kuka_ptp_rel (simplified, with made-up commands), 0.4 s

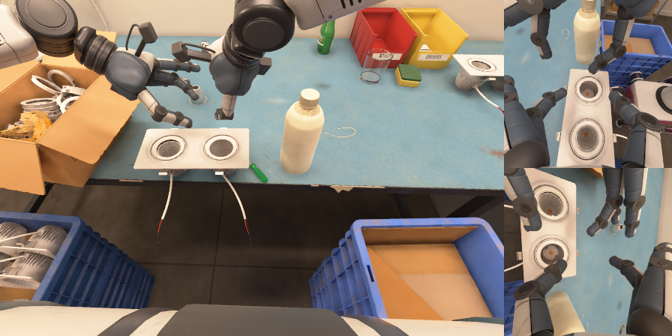R joints 138 9 58 99 -89 -36 80, 630 84 956, 43 37 -82, 86 12 50, 66, tips 0 -42 145, 23 99 133, 0 41 147, -23 98 133. L joints 108 55 85 96 -46 -57 28, 603 144 945, 1 -77 -64, -100 -3 2, 65, tips 0 42 145, 23 -103 129, 0 -41 147, -23 -103 129. Torso joints 130. Camera 215 2 1259, 60 2 -80, 3 -100 0

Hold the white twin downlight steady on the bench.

R: PTP_REL {A1 14.75, A2 -3.32, A3 -6.03, A4 5.74, A5 1.76, A6 6.92, A7 6.34}
R: GRIP(66.2)
R: SET_ring({ring_x 0.0, ring_y -0.9, ring_z 0.8})
L: PTP_REL {A1 14.30, A2 3.25, A3 -9.11, A4 7.01, A5 2.94, A6 4.70, A7 -0.38}
L: GRIP(65.7)
SET_torso({t1 -38.0})
